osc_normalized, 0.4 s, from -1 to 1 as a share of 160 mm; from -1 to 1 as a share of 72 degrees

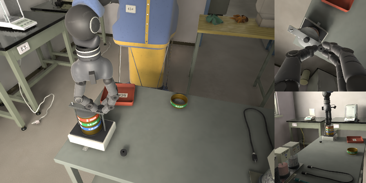R 899 43 170, -1 0 -100, -43 90 1, 11, tips 0 -18 176, 15 16 177, -15 15 178. Base. Camera 1289 267 580, -75 -19 -63, -24 97 -1

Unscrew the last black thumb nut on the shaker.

[0.010, 0.012, -0.003, 0.004, -0.006, 0.592, 1.00, 0.000, 0.000, 0.000, 0.000, 0.000, 0.000, 0.000, 0.000, 0.000, 0.000, 0.000, 0.000]
